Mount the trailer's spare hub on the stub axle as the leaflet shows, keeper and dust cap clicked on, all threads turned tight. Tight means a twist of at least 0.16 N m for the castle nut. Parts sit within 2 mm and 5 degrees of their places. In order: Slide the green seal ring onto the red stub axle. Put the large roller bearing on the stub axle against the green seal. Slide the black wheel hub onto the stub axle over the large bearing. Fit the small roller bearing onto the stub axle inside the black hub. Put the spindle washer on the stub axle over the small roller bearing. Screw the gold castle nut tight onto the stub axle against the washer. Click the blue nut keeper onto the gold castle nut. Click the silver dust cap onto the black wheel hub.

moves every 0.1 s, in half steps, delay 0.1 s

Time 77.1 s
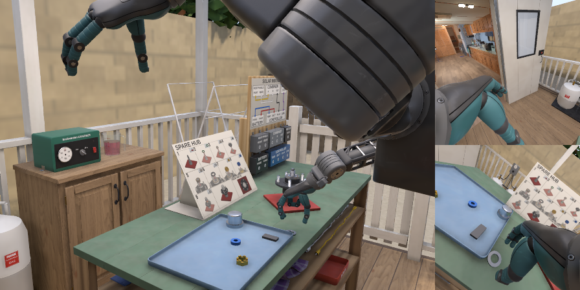C512 R566624535500600500414500551061t515509624i524584625m506585625r490540566e673548541 L456499399472588539585504552096t515512623i521394624m504394625r487393622e522496318

hold
hold
hold
hold
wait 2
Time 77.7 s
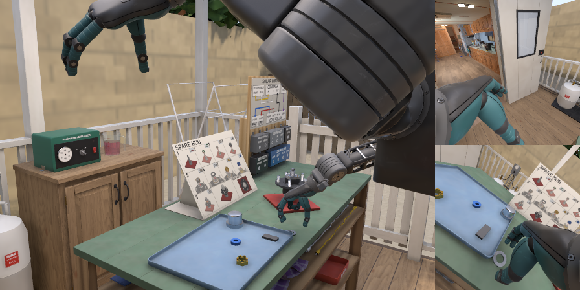C512 R566624534500600500414500550061t515509624i524584625m506585625r490540566e673548541 L456499399472588539585504552096t515512623i521394624m504394625r487393622e522496318

Ri500501501m500499500
Rt500495500i498506501m499488496
Rt500488501i495514501m499470481
Rt500482499i494514499m499465463
Rt500484498i494513497m500475461
Rt500491498m501489473
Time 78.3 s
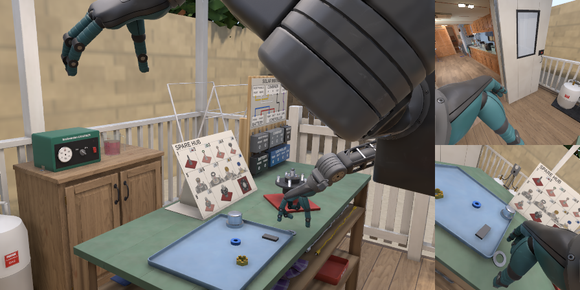C512 R566624535500600500414500550065t515494625i518599626m505549596r490540566e673548541 L456499399472588539585504552096t515512623i521394624m504394625r487393622e522496318

Rm501497486
Rm501499494
Rm500500496
R498504499t500511502i500488501m500500498
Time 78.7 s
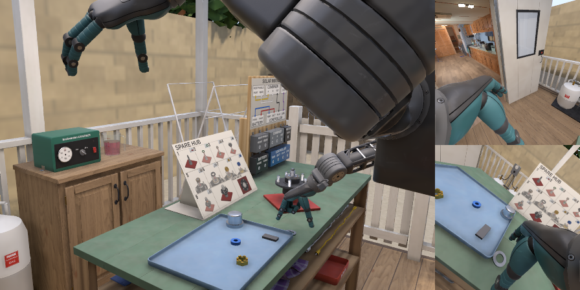C512 R566624535500600500414500550071t515488623i516603625m506544576r490540566e673548541 L456499399472588539585504552096t515512623i521394624m504394625r487393622e522496318

R497506501t500511501
R497510501t500513500i500488498
R499510504t500510496i500490489
R497510503t499511490i500488482
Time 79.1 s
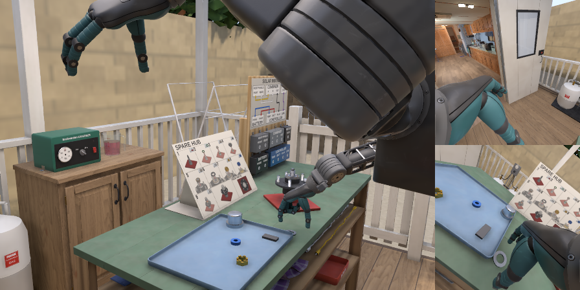C512 R566626535500600500414500551050t515502624i516588624m506544574r490540566e672549541 L456499400472588539585504552096t515512623i521394624m504394625r487393622e522496318

R497508503t500512484i500493487
R497510503t501511496i500497502m500500499r500500499
R499510504t500501496i500500498m500499500r500501500
R497510503t500502498i501497498m500499500
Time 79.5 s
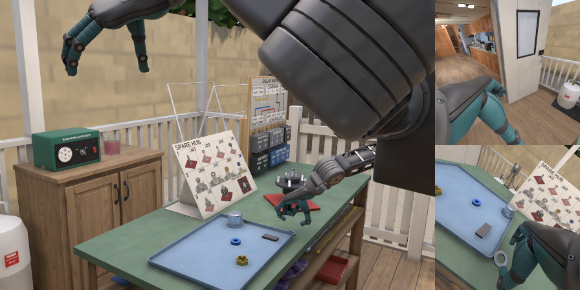C512 R565628535500600500414500550030t516516613i515579614m506544574r490540566e671550541 L456499400472588539585504552096t515512623i521394624m504394625r487393622e522496318

R497508503t500509495i501490494m500500498r500500498e494498504
R497510503t500500499i499500500m500501500r500499500
R499510504t501507495i501495496m500501498r500500498
R499516502t500495497i499506499m500500502r500500501
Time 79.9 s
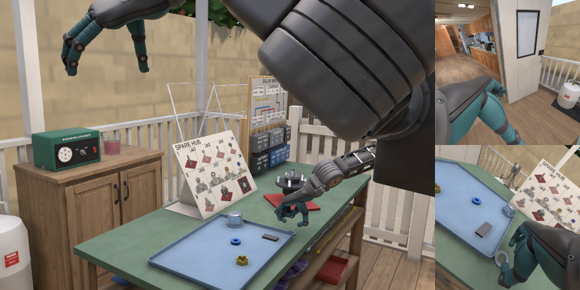C512 R565630536500600500414500550024t516519610i516574609m506544573r490540565e670550541 L456499400472588539585504552096t515512623i521394624m504394625r487393622e522496318

R497518501
R497522503
R497524501r500500501
R500528500
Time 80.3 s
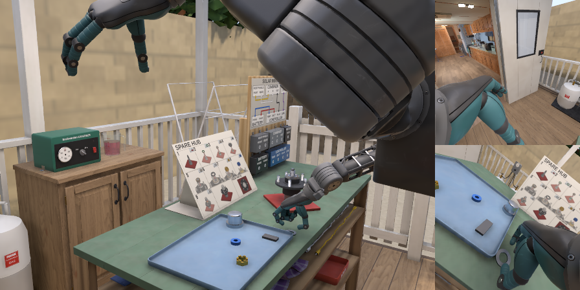C512 R564634537500600500414500550030t516516607i516578607m506543575r490540566e669552540 L456499400472588539585504552096t515512623i521394624m504394625r487393622e522496318

R502528501
R500522500
hold
R500504500
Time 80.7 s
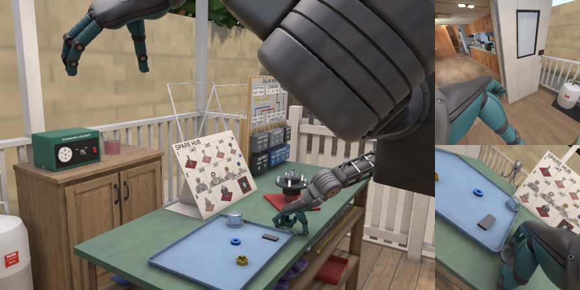C512 R564638537500600500414500550030t515516607i516578607m506543575r490540566e668554539 L456499400472588539585504552096t515512623i521394624m504394625r487393622e522496318

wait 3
R500502500t501505499i501495500
R500498500
Rt501505500
Rt500503500i500495500
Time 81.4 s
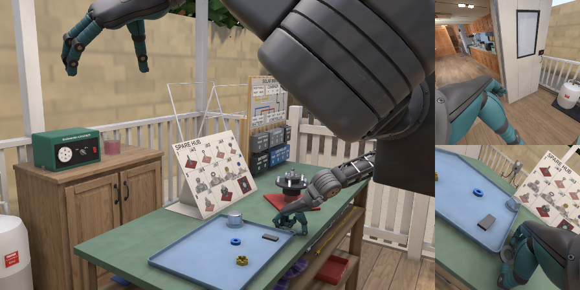C512 R564638537500600500414500550024t516520606i517574607m506543575r490540566e668554539 L456499399472588539585504552096t515512623i521394624m504394625r487393622e522496318

Rt500502500i500495500
Rt500502500i500495500
Rt500499500i500499500m500500499
Rt500502499i500498499m500500497r500500498
Rt500503499i500497499r500500497
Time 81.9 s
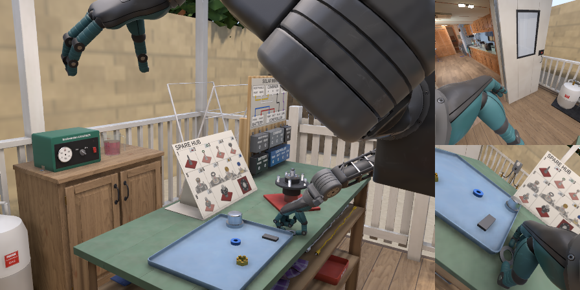C512 R564638537500600500414500550022t516521607i517570608m506544573r490540566e668554539 L456499400472588539585504552096t515512623i521394624m504394625r487393622e522496318

Rt501505499i501495499m500500497r500500497
Ri501494498m500500497r500500497
Rt500506498i501493498m500500497r500500497
R500500500m500500497r500500497
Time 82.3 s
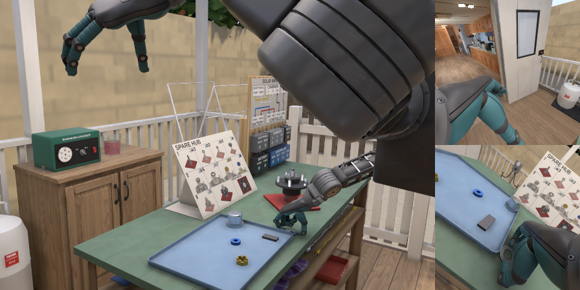C512 R564638537500600500414500550021t517521607i517571608m506544569r490540562e668554539 L456499400472588539585504552096t515512623i521394624m504394625r487393622e522496318

R503494503
R504488506m500500497r500501497
R505482509
R505478509m500500497r500501498
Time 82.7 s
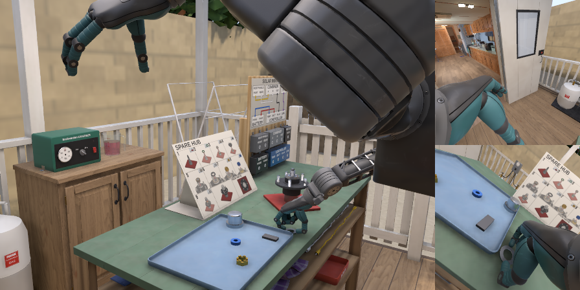C512 R565636538500600500414500550021t517521607i517571608m506544566r490541558e669553540 L456499400472588539585504552096t515512623i521394624m504394625r487393622e522496318

R506466513
R506450522m500501498r500501498
R511438548500502500500
R515434575500504500500e523446518
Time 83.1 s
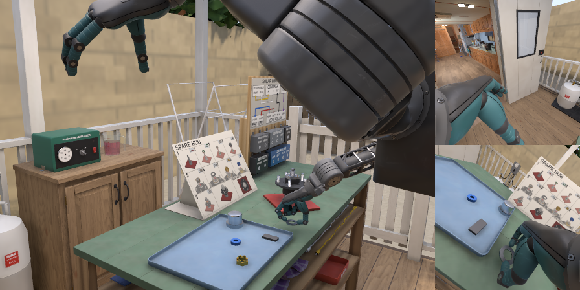C512 R566626543500600500414500551021t517521607i517571608m506544564r490542556e673547542 L456499399472588539585504552096t515512623i521394624m504394625r487393622e522496318

R519436592
R519438598498504499500
R519438598498504499500
R517438597500504500500
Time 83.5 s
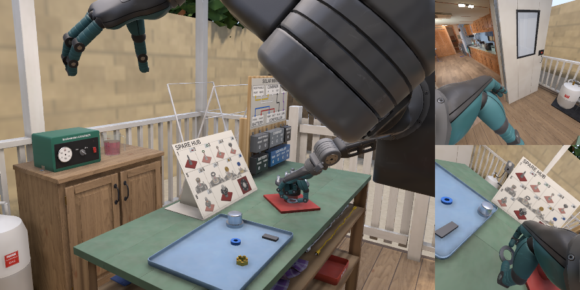C512 R570613562500600499415500553021t517521607i517571608m506545563r490542556e677537544 L456499399472588539585504552096t515512623i521394624m504394625r487393622e522496318

R519440598500504500500
R519442598500504500500
R519448603500504500500
R520458605500504500500
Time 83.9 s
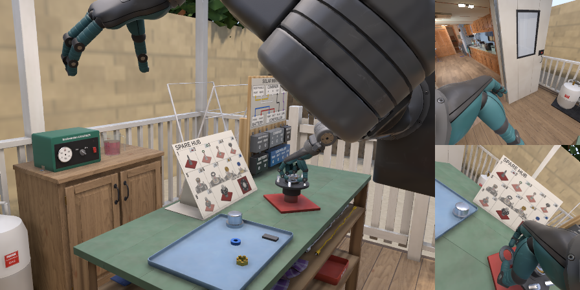C512 R574601583500600499417500556021t517521607i517571608m506545563r490542556e679531546 L456499399472588539585504552096t515512623i521394624m504394625r487393622e522496318

R520472605500504500500
R518486600502504501500
R515496579502504501500e479496509
R510500556
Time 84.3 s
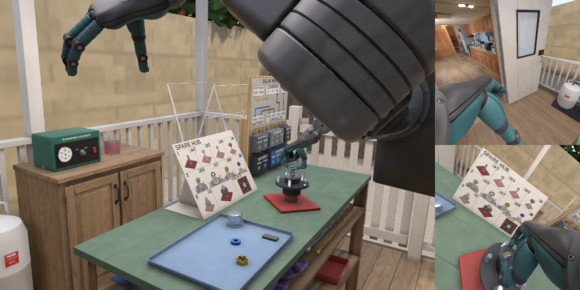C512 R578598603500600500419500558021t517521607i517571608m506545563r490542556e675530547 L456499400472588539585504552096t515512623i521394624m504394625r487393622e522496318

R506502528
R503502510
hold
hold
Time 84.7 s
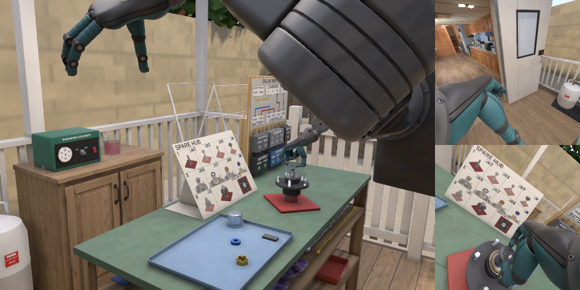C512 R578598606500600500419500558021t517521607i517571608m506545563r490542556e674530548 L456499400472588539585504552096t515512623i521394624m504394625r487393622e522496318

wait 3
R501508498
R503514499
R503518499
R500516500
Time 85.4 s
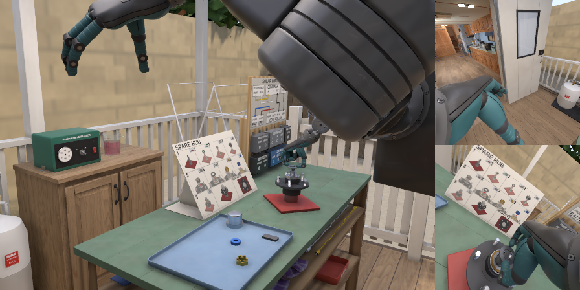C512 R579599606500600500419500558021t517521607i517571608m506545563r490542556e674530547 L456499399472588539585504552096t515512623i521394624m504394625r487393622e522496318

R500516500
R500514500
R500514500
R500512500
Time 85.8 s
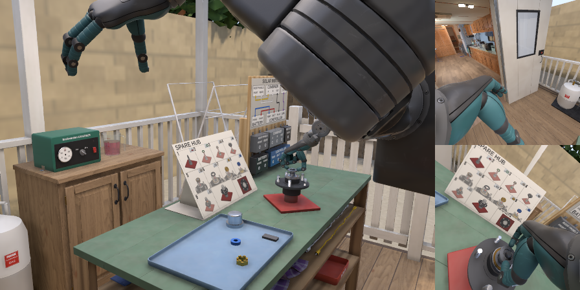C512 R579603606500600500419500558021t517521607i517571608m506545563r490542556e673532547 L456499399472588539585504552096t515512623i521394624m504394625r487393622e522496318

R500508500
hold
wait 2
R500500500t500503499i501496498
Rt499500500i500499500
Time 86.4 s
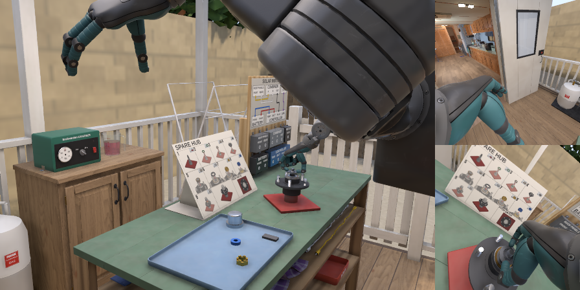C512 R579604606500600500419500558021t517521607i517571608m506545563r490542556e673532547 L456499400472588539585504552096t515512623i521394624m504394625r487393622e522496318

Rt500498500i500502500
Rt499495500i499505500
Rt499491504i498510503m500499503r500499502
Rm500500506r500499505
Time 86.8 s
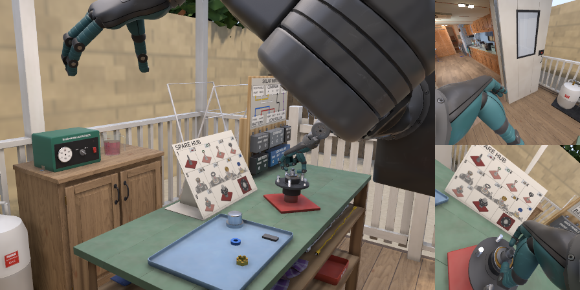C512 R579604606500600500419500558029t516516608i516576609m506544564r490542556e673532547 L456499400472588539585504552096t515512623i521394624m504394625r487393622e522496318

Rt499496502m500499507r500499505
Rm500500506r500499506
R500490500m500500505r500499505
R500470500m500500503r500499504
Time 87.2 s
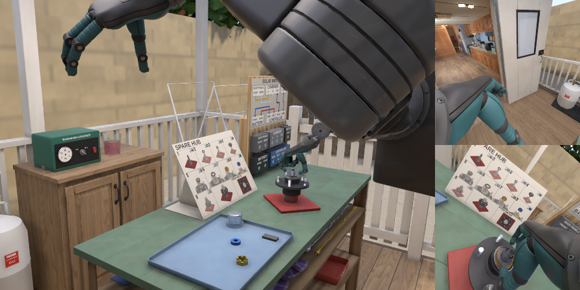C512 R579604606500600500419500558035t515512610i515581611m506544572r490540564e673532547 L456499399472588539585504552096t515512623i521394624m504394625r487393622e522496318

R497448492
R488434476500498500500r500500501
R476450452498494499500
R463484425500490500500
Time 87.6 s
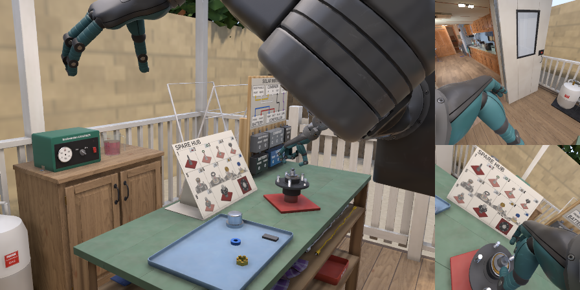C512 R576592601500600500418500557035t515512610i515581611m506543574r490540566e676528547 L456499400472588539585504552096t515512623i521394624m504394625r487393622e522496318

R454514406500486500500
R452524399500486500500e490504503
R451524401498486499500e486508503
R453522402500486500500e481514503
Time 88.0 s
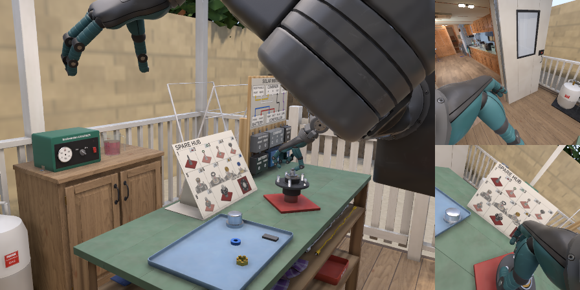C512 R567596582500600500413500549035t515512610i515581611m506543574r490540566e674530548 L456499400472588539585504552096t515512623i521394624m504394625r487393622e522496318

R452526399500486500500
R452524399500486500500
R453524402498486499500
R453522402500486500500
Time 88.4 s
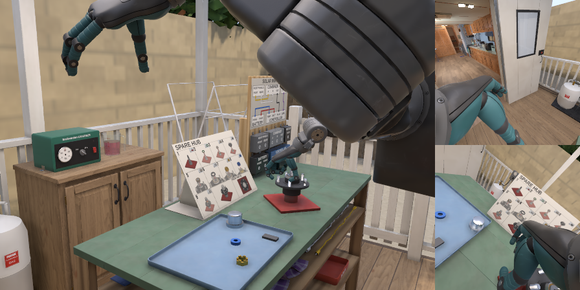C512 R557601561500600500408500540035t515512610i515581611m506543574r490540566e669535548 L456499400472588539585504552096t515512623i521394624m504394625r487393622e522497318

R451524401500486500500
R451524401500486500500
R451524401500486500500e447528498
R453522402500486500500
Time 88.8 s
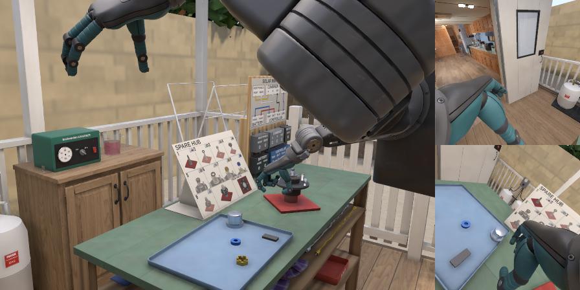C512 R547606540500600500405500531035t515512610i515581611m506543574r490540566e659541548 L456499400472588539585504552096t515512623i521394624m504394625r487393622e522496318

R453522402500486500500
R454524400498486499500
R452524399500486500500
R451522401499488502500e432532481
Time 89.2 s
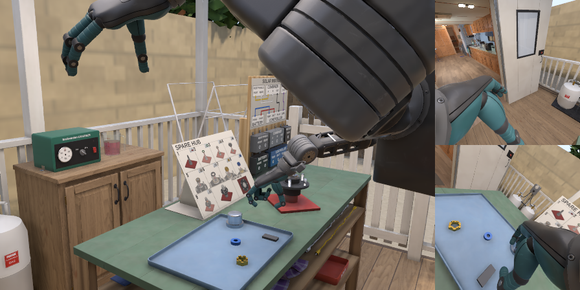C512 R538611520501600500402501521035t515512610i515581611m506543574r490540566e646549545 L456499399472588539585504552096t515512623i521394624m504394625r487393622e522496318

R451524401500488500500
R453524402500486500500
R454522404500486500500
R457522409500488500500
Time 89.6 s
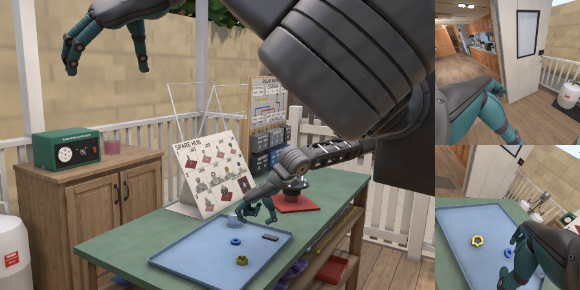C512 R528616499501600500401501512035t515512610i515581611m506543574r490540566e632555539 L456499399472588539585504552096t515512623i521394624m504394625r487393622e522496318

R462518422500490500500
R472512441499492502500e458512477
R484508465499494502500
hold
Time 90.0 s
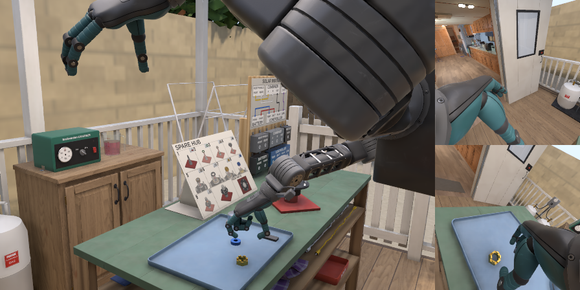C512 R522618487500600500400500506035t515512610i515581611m506543574r490540566e623559534 L456499400472588539585504552096t515512623i521394624m504394625r487393622e522496318

hold
hold
hold
hold
hold
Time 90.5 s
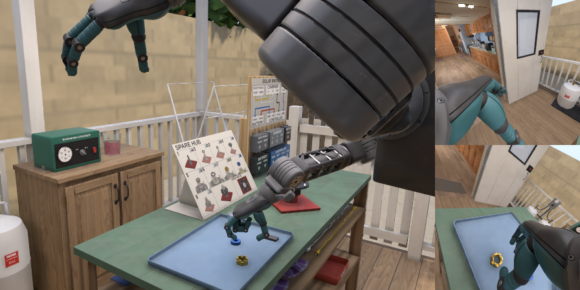C512 R522619486500600500400500505035t515512610i515581611m506543574r490540566e623559534 L456499399472588539585504552096t515512623i521394624m504394625r487393622e522496318

hold
Rt500500501i500501502m500500501
Rt501496507i501507508m499501512
Rt502488512i503516512m499510532
Rt501481512i506520510m499539546
Rt498481506i506513505m501559536
Rt501488501m501543517
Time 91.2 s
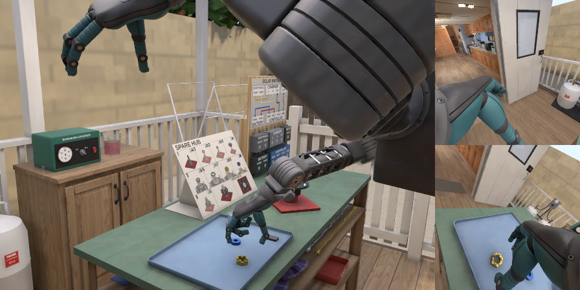C512 R522619486500600500400500505073t516496624i519602624m505567618r490540566e623559534 L456499399472588539585504552096t515512623i521394624m504394625r487393622e522496318

Rt499495499i503502500m501525502
Rm501511499
hold
R498502499t500515501i501489501m500488500
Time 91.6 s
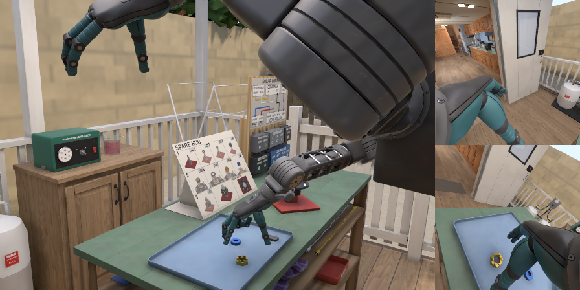C512 R522619486500600500400500505096t515488623i523605624m506605625r490540566e623559534 L456499400472588539585504552096t515512623i521394624m504394625r487393622e522496318

R498506499t500516501m500487500
R498510499t500514500i500488500m500488500
R498512499t500512500i500490500m500488500
R496512499t500507500i500489500m500488500
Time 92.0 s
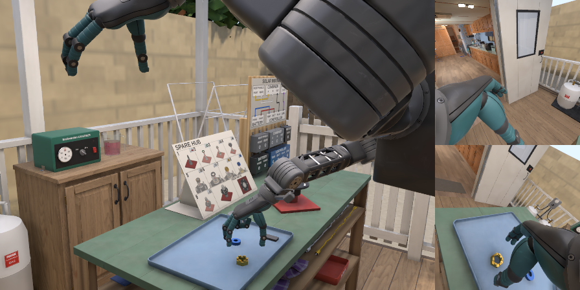C512 R521620486500600500400500505072t515505624i524591626m506591625r490540566e623559533 L456499400472588539585504552096t515512623i521394624m504394625r487393622e522496318

R496512500t500507500i500489500m500489500
R497512501t500505500i500496500m500495500
R498510499i500496500m500497500
R498510499t500503500m500498500
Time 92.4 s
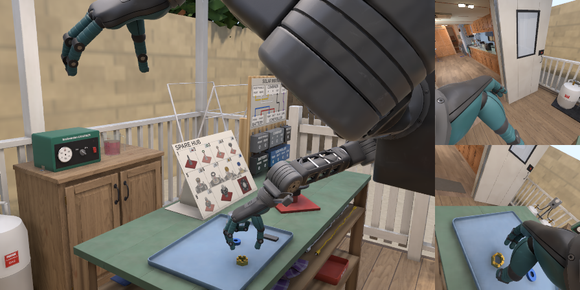C512 R521622487500600500400500505052t515514624i524581626m506579625r490540566e622560532 L456499400472588539585504552096t515512623i521394624m504394625r487393622e522496318

R498510499t500510499i500493499m500494499r500501498
R497512501t500503500i500498500m500498500r500501500
R496512499t500498500i500501500m500502500r500500501
R496514500
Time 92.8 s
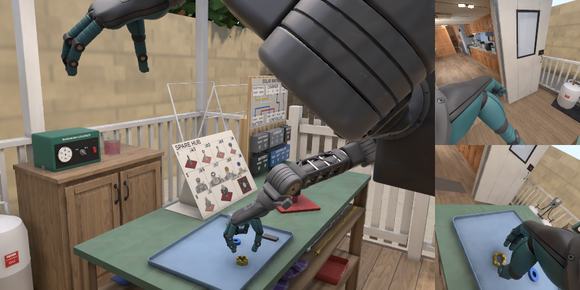C512 R520625486500600500400500505042t515519624i524576625m506576625r490541565e622561532 L456499400472588539585504552096t515512623i521394624m504394625r487393622e522496318

R497514501
R497518501
R498520499500498500500
R498524499
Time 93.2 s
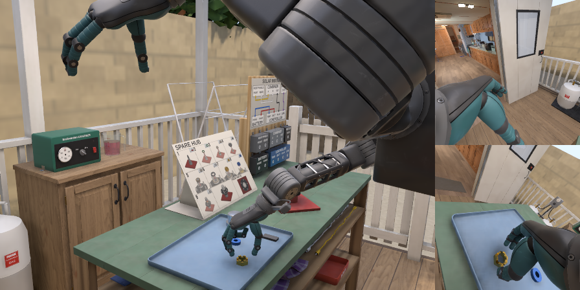C512 R520628486500600500400500505048t515515624i524578625m506579625r490540566e622563530 L456499400472588539585504552096t515512623i521394624m504394625r487393622e522496318

R500526500
R500520500
hold
R499502502
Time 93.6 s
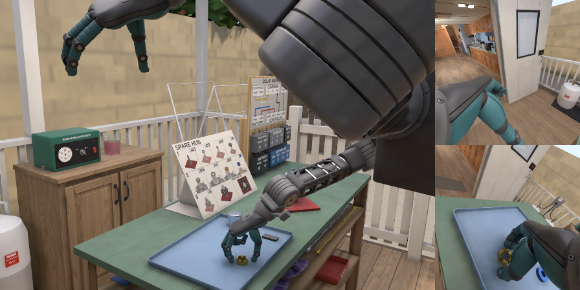C512 R520632486500600500400500504048t515515624i524578625m506579625r490540566e622564529 L456499399472588539585504552096t515512623i521394624m504394625r487393622e522496318

R500500500
hold
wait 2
Rt500512500i500488500m500488500
hold
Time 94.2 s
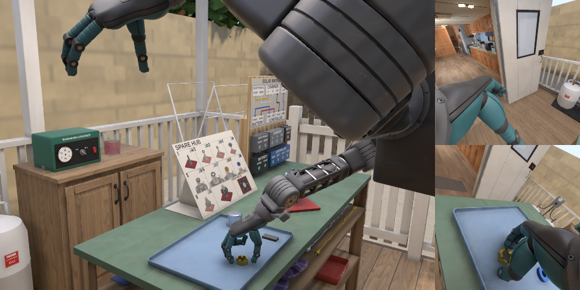C512 R520632486500600500400500504047t515516624i524578625m506578625r490540566e622564529 L456499400472588539585504552096t515512623i521394624m504394625r487393622e522496318

Rt500511500i500487500m500488500
Ri500497500m500495500
Rt500506499i499497499m500498499r500500499
Rt501515496i499494498m500495497r500500497
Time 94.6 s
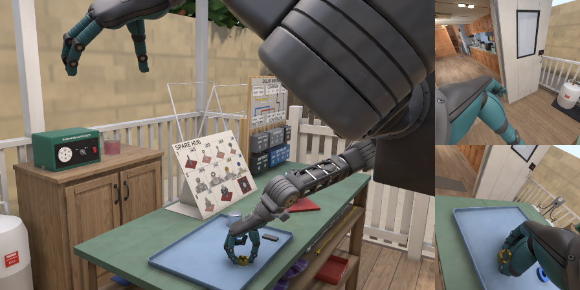C512 R520632486500600500400500504029t515524625i524568626m506568626r490540566e622564529 L456499400472588539585504552096t515512623i521394624m504394625r487393622e522496318

Rt502521493i499490497m499491496
Rt502520494r500500497
Rt502521494i498487497m499489497r500500497
Rm500489496
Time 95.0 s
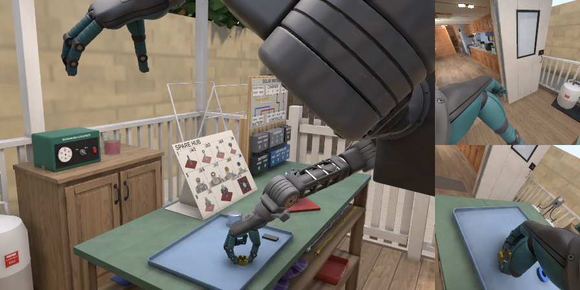C512 R520632486500600500400500504027t515526624i524567626m506568625r490540562e622564529 L456499399472588539585504552096t515512623i521394624m504394625r487393622e522496318

Rr500500497
hold
Rr500501497
R500494500
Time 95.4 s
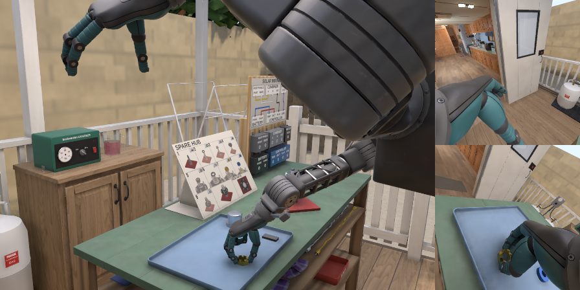C512 R520632486500600500400500504027t515525624i523567626m507567625r490541559e622564529 L456499400472588539585504552096t515512623i521394624m504394625r487393622e522496318

R500482500
R501468503r500501498
R501454507e499478519
R513450527500502500500e513470531
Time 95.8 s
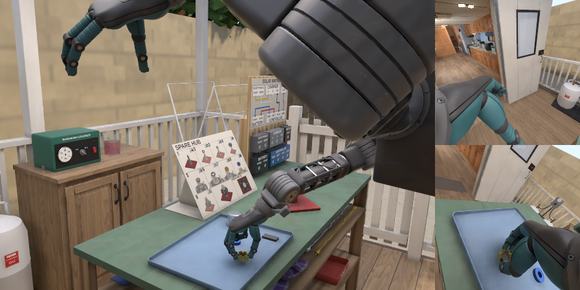C512 R520627487500600500400500504027t515525624i523567626m507567625r490542556e622562531 L456499399472588539585504552096t515512623i521394624m504394625r487393622e522496318

R528452559501504498500
R544460584501506498500
R549464597500508500500
R550468602498508499500
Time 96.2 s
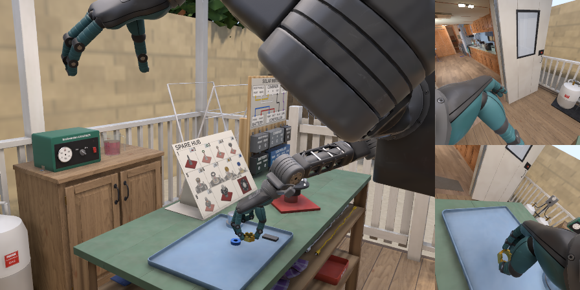C512 R527618502500600500400500509027t515525624i523567626m507567625r490542556e632555540 L456499400472588539585504552096t515512623i521394624m504394625r487393622e522496318

R551470603498508499500e571456537
R550470602500508500500e571452533
R552472601500508500500
R550470602500506500500
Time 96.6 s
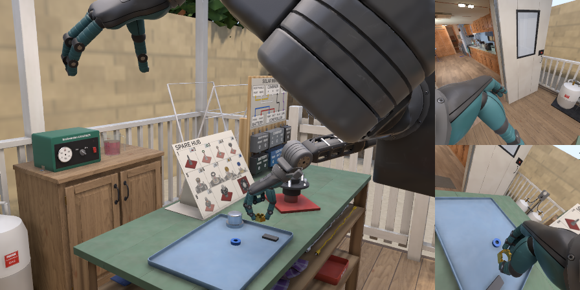C512 R538611523500600500401500514027t515525624i523567626m507567625r490542556e647546546 L456499400472588539585504552096t515512623i521394624m504394625r487393622e522496318

R551470603500506500500
R550468602500508500500
R551470603501508498500
R550470602501508498500
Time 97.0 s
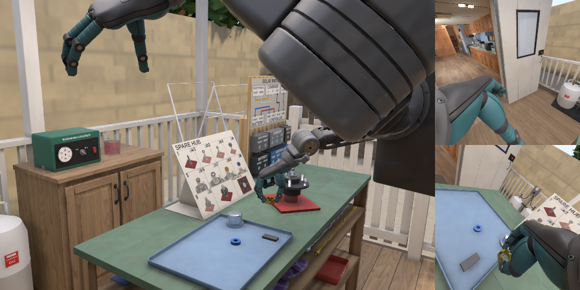C512 R548605544500600500402500519027t515525624i523567626m507567625r490542556e660538549 L456499399472588539585504552096t515512623i521394624m504394625r487393622e522496318

R551470603500508500500e546460503
R550470602500508500500
R551470603500508500500
R550470602500506500500
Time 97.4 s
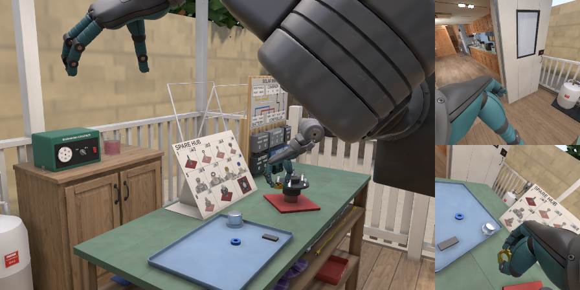C512 R558599565500600500403500525027t515525624i523567626m507567625r490542556e669531549 L456499400472588539585504552096t515512623i521394624m504394625r487393622e522497318

R550472602500506500500
R550474602500508500500
R551478603500508500500
R552486601501508498500
